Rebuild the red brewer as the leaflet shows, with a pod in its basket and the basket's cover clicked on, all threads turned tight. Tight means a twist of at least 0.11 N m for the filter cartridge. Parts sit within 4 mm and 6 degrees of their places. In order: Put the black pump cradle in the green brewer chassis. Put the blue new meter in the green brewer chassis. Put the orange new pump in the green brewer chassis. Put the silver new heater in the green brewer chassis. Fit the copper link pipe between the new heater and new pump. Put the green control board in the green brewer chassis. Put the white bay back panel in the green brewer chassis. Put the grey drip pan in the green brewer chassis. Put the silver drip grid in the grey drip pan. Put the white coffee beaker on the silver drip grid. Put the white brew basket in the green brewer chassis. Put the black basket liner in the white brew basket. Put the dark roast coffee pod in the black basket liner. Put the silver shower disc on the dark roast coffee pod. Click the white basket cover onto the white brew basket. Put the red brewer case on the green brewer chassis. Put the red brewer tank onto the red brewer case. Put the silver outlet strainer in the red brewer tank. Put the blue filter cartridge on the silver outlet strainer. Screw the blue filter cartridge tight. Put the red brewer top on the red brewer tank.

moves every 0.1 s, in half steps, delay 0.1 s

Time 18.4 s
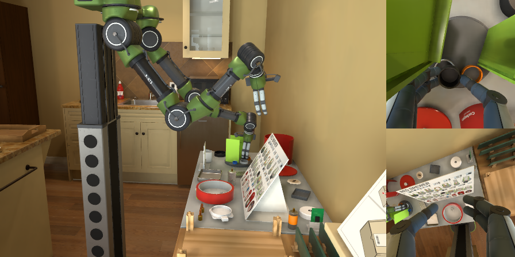C514 R567559562524596511472518406046t500468645i512531646m488531646e485565554 L579654709490599503527500596034t500525645i512474647m488474646e500565683

L517488564
L514494561
L511498544
L504502522t500486496i500515496m500513496
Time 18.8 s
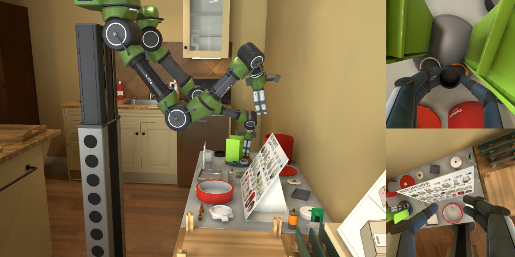C514 R567559562524596511472518406046t500468645i512531646m488531646e485565554 L582653719491600502526500597034t500525645i512474647m488474646e506559688

L500502509
hold
hold
hold
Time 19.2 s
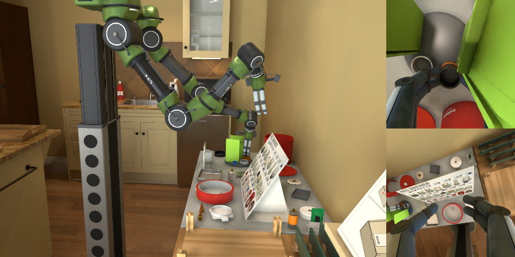C514 R567559562524596511472518406046t500468645i512531646m488531646e485565554 L583654721491600502526500597033t500525645i512474647m488475646e508558689

hold
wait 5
L495496497
hold
hold
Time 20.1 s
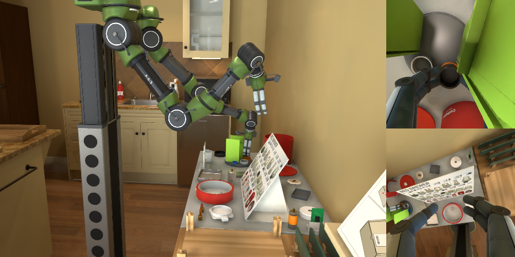C514 R567559562524596511472518406046t500468645i512531646m488531646e485565554 L583654721491600502526500597033t500525645i512474647m488475646e507558689

hold
L498500499
L500504500
L502508501497500501500
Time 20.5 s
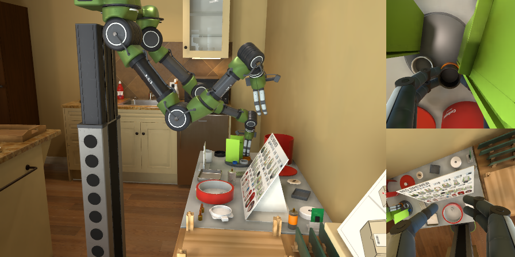C514 R567559562524596511472518406046t500468645i512531646m488531646e485565554 L583654721491600503526500597033t500525645i512474647m488475646e507558689

L500510500
hold
L494502499e533460506
L492498498
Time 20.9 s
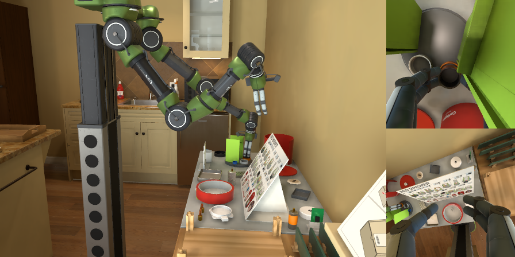C514 R567559562524596511472518406046t500468645i512531646m488531646e485565554 L584656721490600501526501597033t500525645i512474647m488475646e514551690

hold
hold
hold
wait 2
Le490516497
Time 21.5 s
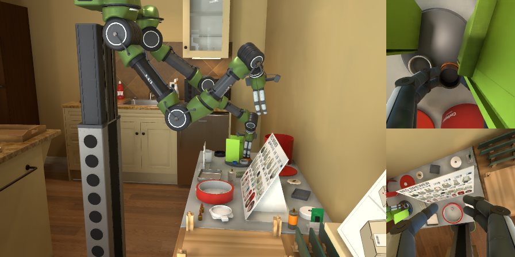C514 R567559562524596511472518406046t500468645i512531646m488531646e485565554 L583656721490600501526501597033t500525645i512474647m488475646e516548691

R496504498 Le476536494
R496510498e503510499 Le466552492
R496516500e503516499 Le463558493
R497520501e503522499 Le468560493
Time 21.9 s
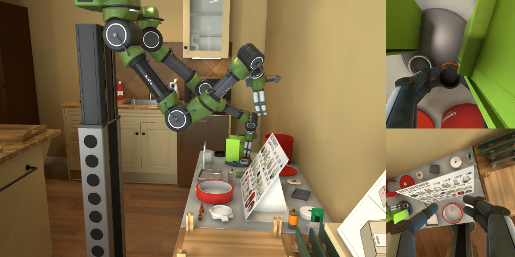C514 R567560562524596511472518406046t500468645i512531646m488531646e485566554 L583656721490600501526501597033t500525645i512474647m488475646e512553690

R497526501e504526500 Le471558494
R498530499e503530499 Le476556494
R498534499e503532499 Le480554495
R496534498e503534499 Le484552496
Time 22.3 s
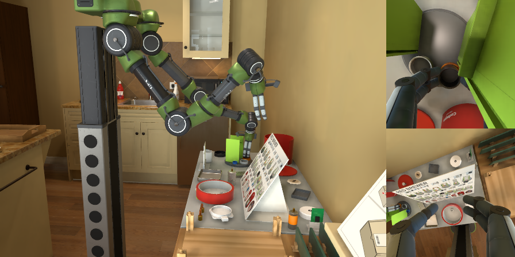C514 R567566562524596511472518406046t500468645i512531646m488531646e485572554 L583656721490600501526501597033t500525645i512474647m488475646e505566689

R496534498e503534499 Le487548495
R496532498e503532499 Le490542497
R498528499e503528499 Le494536499
R498524499e503524499 Le496530498
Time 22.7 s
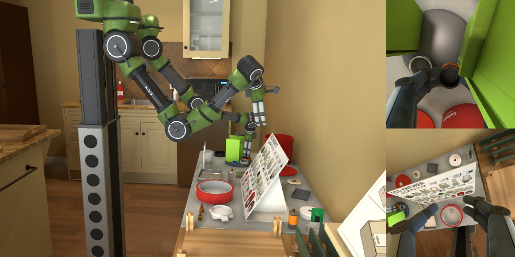C514 R567571562524596511472518406046t500468645i512531646m488531646e485577554 L583656721490600501526501597033t500525645i512474647m488475646e502575688

R498518499e503518499
R497512501e503512499 L498498499
hold
R496502500
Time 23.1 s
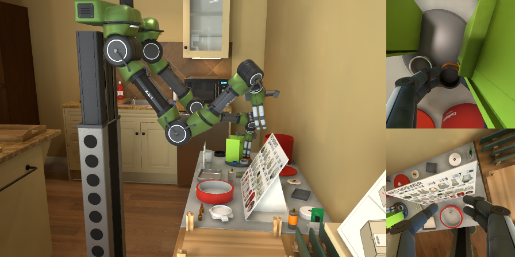C514 R567574562524596511472518406046t500468645i512531646m488531646e485580554 L583656721490600501526501597033t500525645i512474647m488475646e501578688

hold
R496500498
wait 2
L500498500502500501500
hold
L500502500
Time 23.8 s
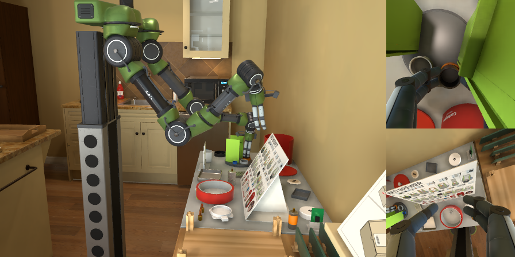C514 R567574562524596511472518406046t500468645i512531646m488531646e485580554 L583656721490599501526501597033t500525645i512474647m488475646e501578688

L500508500502502501500
L500512500
L498512499
hold
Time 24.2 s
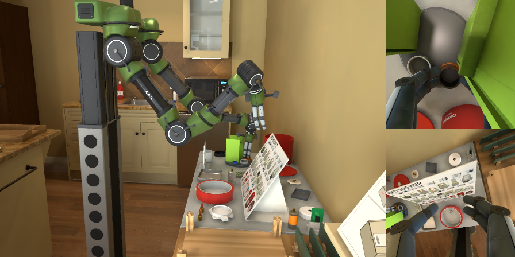C514 R567574562524596511472518406046t500468645i512531646m488531646e485580554 L584657721489599502527500596033t500525645i512474647m488475646e503577688

L496504500
hold
hold
L496498500t500489498i500511497m500509498
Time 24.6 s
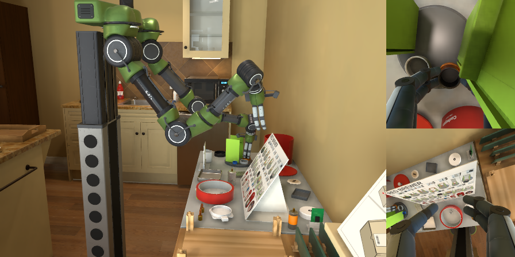C514 R567574562524596511472518406046t500468645i512531646m488531646e485580554 L584659721489599503527500596033t500525645i512474647m488475646e503577688

L497496501t500496499i500504499m500503499
L498494499t500501500i500499500m500499500
L498492499t500502499i500498500m500498500
L498484499t500503500i500497500m500497500
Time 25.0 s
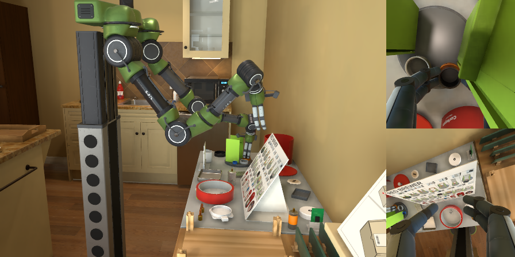C514 R567574562524596511472518406046t500468645i512531646m488531646e485580554 L584658721489599503527500596037t500527645i512473647m488473646e503577688

L496470498t500503500i500496500m500496500
L498440499t500504500i500496500m500496500
L498412499
L498386499i500499500
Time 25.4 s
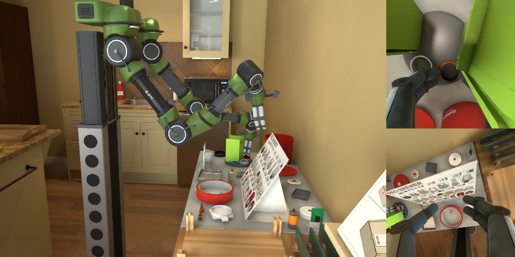C514 R567574562524596511472518406046t500468645i512531646m488531646e485580554 L584652721490599503527500596044t500531645i512469647m488470646e501578688

L497374501500498500500t500501500
L498368513501496498500
L502372528501492494500
L507394557501486485500
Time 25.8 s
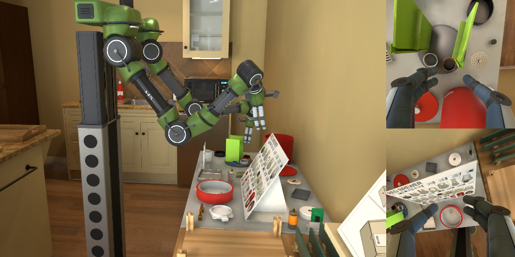C514 R567574562524596511472518406046t500468645i512531646m488531646e485580554 L584629723491600503525499597046t500532645i512469647m488469646e499580688

L513420585502480479500
L518454610505474473500
L519478622506470470500
L518506619506470470500
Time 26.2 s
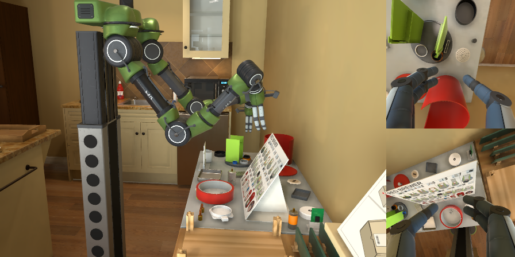C514 R567574562524596511472518406046t500468645i512531646m488531646e485580554 L587620736503600504514496599046t500532645i512469647m488469646e500578692

L516520605507474472500
L512530578506482479500
L507532548505482485500
L501522521498452481500
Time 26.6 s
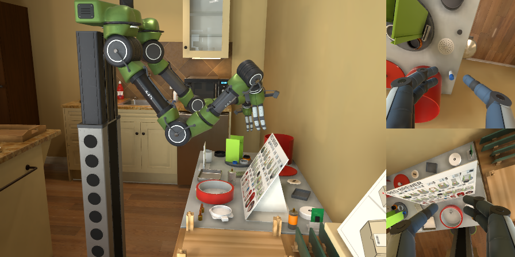C514 R567574562524596511472518406046t500468645i512531646m488531646e485580554 L590623753516598508499492600046t500532645i512469647m488469646e501576699

L497512505491416473500
L496502500484386465500
L496498498480376461500
L496498500473374460500
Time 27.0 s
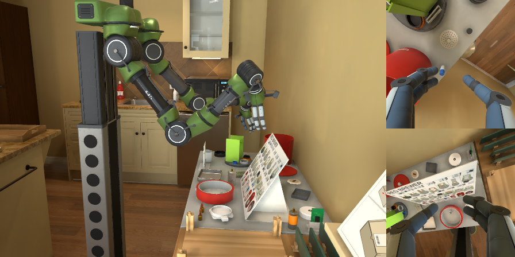C514 R567574562524596511472518406046t500468645i512531646m488531646e485580554 L591626755528595514445504584046t500532645i512469647m488469646e504573701

L496498500470374458500
L493498501464376455500
L494496499461378453500
L494498499456382451500
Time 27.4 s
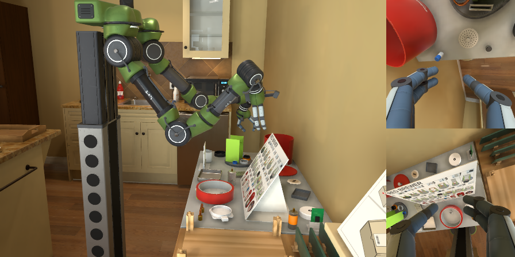C514 R567574562524596511472518406046t500468645i512531646m488531646e485580554 L591626755540589521410535524046t500532645i512469647m488469646e505571704

L494498499452384449500
L495500497449386445500
L495498497446388443500
L495500497440392441500
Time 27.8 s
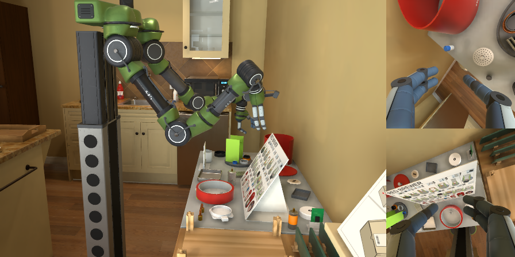C514 R567574562524596511472518406046t500468645i512531646m488531646e485580554 L591626755549583527426556463046t500532645i512469647m488469646e500574707

L495498497438396437500
L494498499434398435500
L494498499431400433500
L496498498428404434500
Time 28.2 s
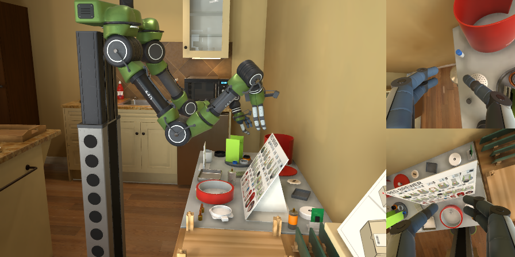C514 R567574562524596511472518406046t500468645i512531646m488531646e485580554 L590626755559574532484549414046t500532645i512469647m488469646e489582706

L498496499428410439500
L506482505445434454500
L517464511466460469500
L532432521483480480500
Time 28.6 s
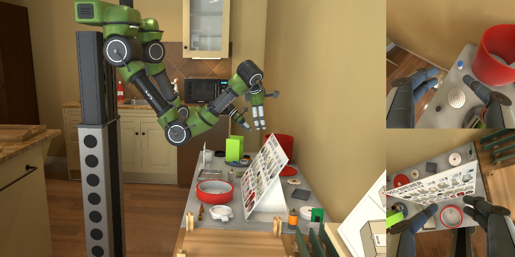C514 R567574562524596511472518406046t500468645i512531646m488531646e485580554 L592623756565567535540509409046t500532645i512469647m488469646e478589702

L541412525489488486500
L537412521492492489500
L522430514495494493500
L509456505
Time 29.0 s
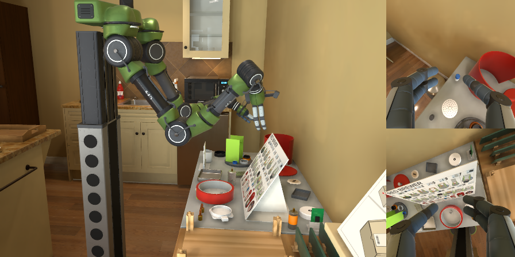C514 R567574562524596511472518406046t500468645i512531646m488531646e485580554 L597612759567565535545501411046t500532645i512469647m488469646e481586705

hold
hold
hold
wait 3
L498500499
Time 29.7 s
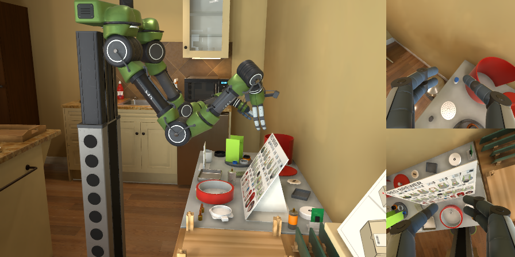C514 R567574562524596511472518406046t500468645i512531646m488531646e485580554 L598608760568564535546500411046t500532645i512469647m488469646e483585706

hold
hold
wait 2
R498506499e503506499 L499504497e502506501
R496518498e503518499 L499516497e502518501
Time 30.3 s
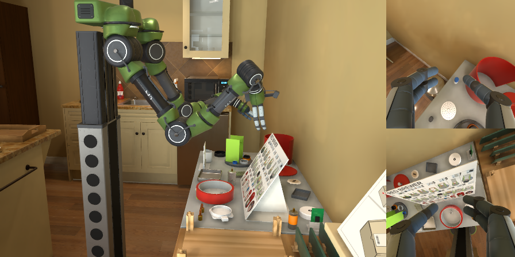C514 R567574562524596511472518406046t500468645i512531646m488531646e485580554 L599608760568564535546500411046t500532645i512469647m488469646e483585706

R496534498e503534499 L497532496e502534501
R496548498e500546500 L496546498e502546501
R498562499e497554501 L498560499e500552500
R498564499e497556501 L498562499e502554501
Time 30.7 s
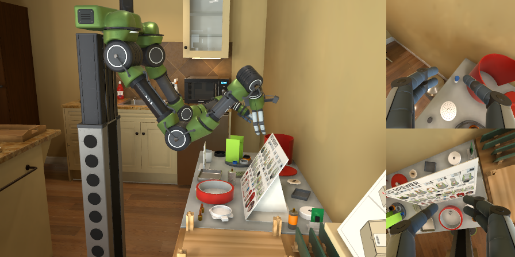C514 R567580562524596511472518406046t500468645i512531646m488531646e485585554 L599614759568564535546500411046t500532645i512469647m488469646e483590706

R498560499e499556502 L498558499e502554501
R496554498e502554501 L496552498e502554501
R496552498e503552499 L496552498e502554501
R496552498e503552499 L496552498e502554501
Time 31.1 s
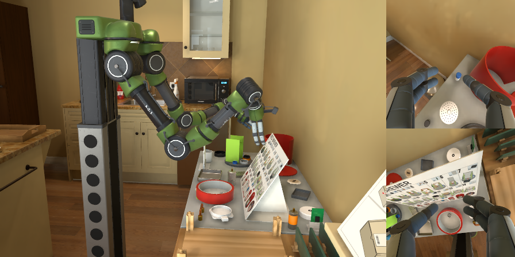C514 R567591562524596511472518406046t500468645i512531646m488531646e484595555 L599624760568564535546500411046t500532645i512469647m488469646e483599706

R496554498e502554501 L498554499e502554501
R499554497e503554499 L498552499e502554501
R499554497e503554499 L498552499e502554501
R498554499e503554499 L498552499e502554501
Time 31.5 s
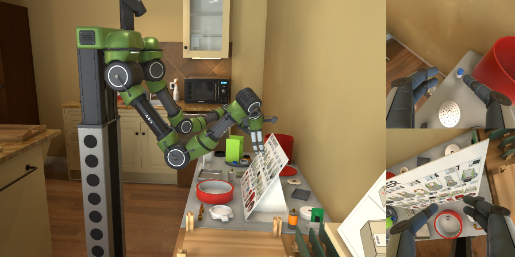C514 R567601562524596511472518406046t500468645i512531646m488531646e485606555 L599635760568564535546500411046t500532645i512469647m488469646e483611706

R496554498e502554501 L496552498e502554501
R496550498e503552499 L496550498e502554501
R496542498e507548499 L496542498e504552502
R498528499e510538498 L498528499e504542502
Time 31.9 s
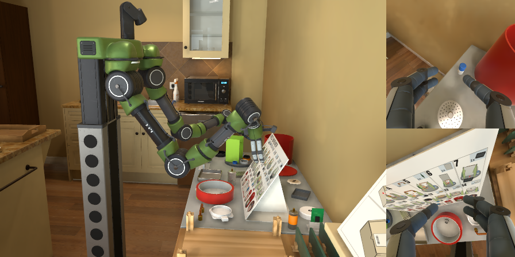C514 R567610562524596511472518406046t500468645i512531646m488531646e485615554 L598644759568564535546500411046t500532645i512469647m488469646e483620706

hold
hold
hold
hold
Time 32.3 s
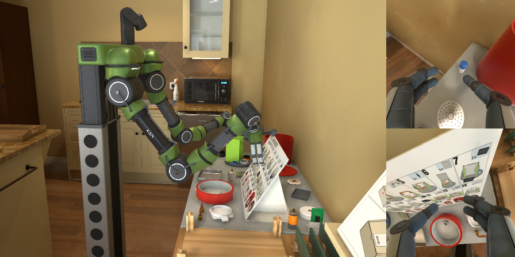C514 R567612562524596511472518406046t500468645i512531646m488531646e486618554 L599645760568564535546500411046t500532645i512469647m488469646e483623706

R505488487499502502500 L513500496500506500500t500496500i500505500m500504500
R515472474498504504500 L534500495500514500500
R532446455498508504500 L568498494500526500500t500496500i500505500m500504500
R543426441501514503500 L590498494500534500500t500496499i500503499m500503500
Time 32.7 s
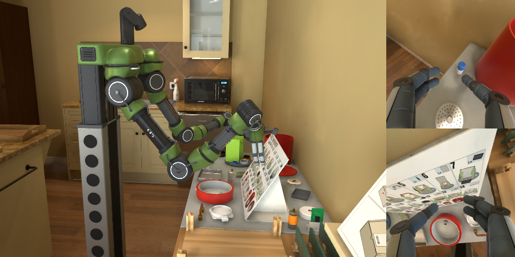C514 R569609560523597510470517406046t500468645i512531646m488531646e487616553 L602646759569564532542500409040t500529645i512472647m488472646e485622707

R551412430502516501500 L589496493500534500500t500488497i500510498m500509498
R555408422501518503500 L571496493498528499500t500497500i500503500m500502500
R559420415499518506500 L538494495t500502502i500498501m500499501
R562440408496516512500 L515494497t500506502
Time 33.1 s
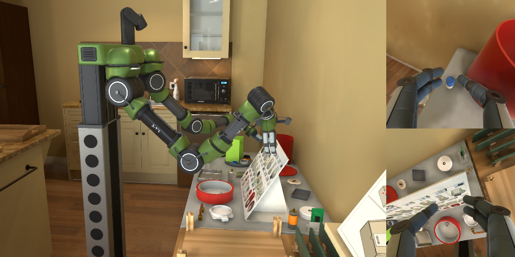C514 R578595549522597509462517409046t500468645i512531646m488531646e498606547 L616646758574564519525500403027t500522644i512478646m488477646e498610715

R564486409492510521500
R564530414488504528500 L499496497501502498500i500499500
R553564431489500526500
R537574449491498522500
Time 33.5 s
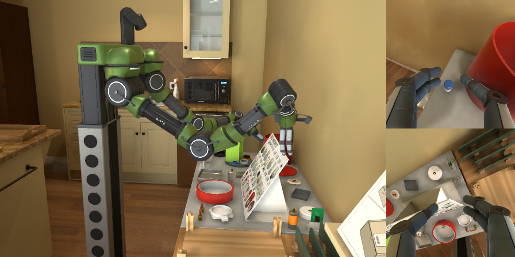C514 R590595533508600503455506411046t500468645i512531646m488531646e509587539 L618645758575564517523500403036t500527646i512474647m488474647e500607716

R522566466493498514500
R514548478495498509500
R506528488
hold
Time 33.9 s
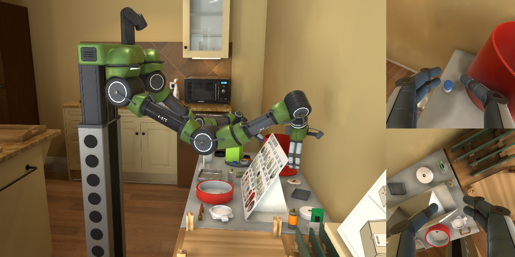C514 R593604528500600501456501410046t500468645i512531646m488531646e510584538 L618646758575564517522500403036t500527646i512474647m488474647e500607716

hold
hold
hold
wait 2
L496508500
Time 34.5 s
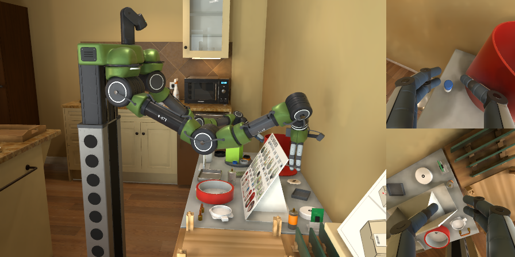C514 R593605528500600500456501410046t500468645i512531646m488531646e510584538 L618646758575564517523500403036t500527646i512474647m488474647e500607716

L496518500
L496534500501498503500
L497542501
L496550498
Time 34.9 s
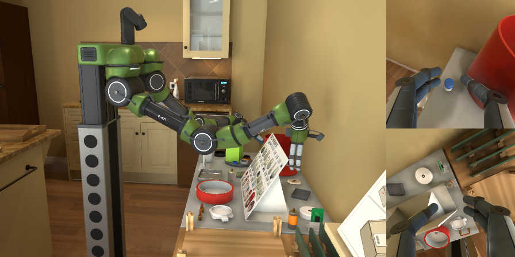C514 R593605528500600500456501410046t500468645i512531646m488531646e510584538 L617650758574565518523500403036t500527646i512474647m488474647e500606717

L496548498500500500500
L496540498
L498530499
L497516501
